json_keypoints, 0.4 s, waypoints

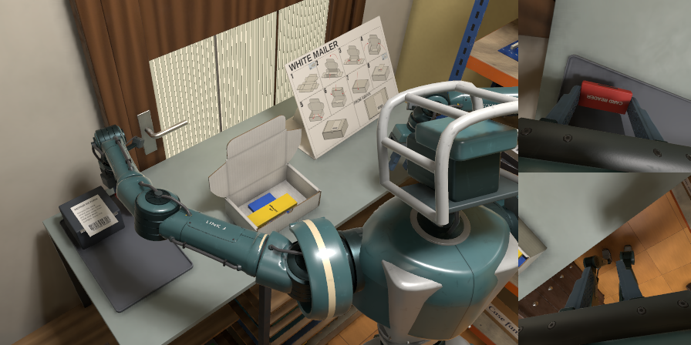R 385 -148 137, 0 20 -98, -1 -98 -20, 35. L 526 559 53, 2 -1 -100, -84 -54 -1, 69. Base. Camera -421 446 1059, 67 -18 -72, -25 -97 1
{"right": {"points": [384.9, -172.4, 254.3, 385.0, -120.9, 142.5, 384.4, -174.9, 131.2]}, "left": {"points": [524.1, 560.0, 172.7, 488.2, 534.7, 52.4, 563.6, 582.5, 53.0]}, "base": [0.0, 0.0, 0.000]}

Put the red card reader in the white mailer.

{"right": {"points": [384.7, -172.2, 254.7, 384.8, -120.7, 142.8, 384.2, -174.7, 131.6]}, "left": {"points": [480.0, 523.2, 228.2, 444.8, 499.3, 108.0, 518.3, 544.8, 108.4]}, "base": [0.0, 0.0, -0.001]}
